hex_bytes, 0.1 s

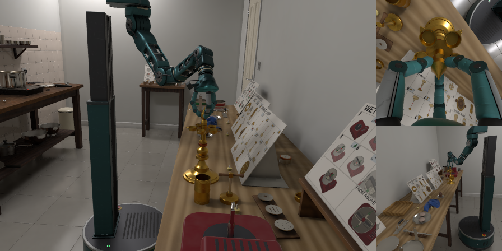R 76 255 1116, 0 100 -1, -21 1 98, 25, tips 0 -22 152, 17 10 151, -18 10 151. Base. Camera 535, 1 26 96, 100 -4 0

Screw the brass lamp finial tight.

8008008007FA801AA5F0C80081D7F67E57EF7F18207F07F1800800800
